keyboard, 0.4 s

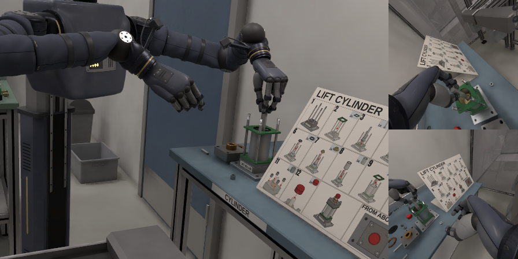R 16 222 1054, 48 71 52, 74 0 -68, 18, tips 15 24 124, 15 70 125, 7 44 74, -10 40 66, -22 39 60. L 214 241 1180, 4 100 -8, -45 9 89, 7, tips 15 -35 124, 24 -55 125, 6 -58 125, -10 -43 56, -22 -42 51. Base. Camera 427, 2 26 97, 100 -9 0

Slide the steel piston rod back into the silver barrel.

R> x1 L> a1 f2 thumb 0 12 3 index 1 -5 1 middle 0 -9 3
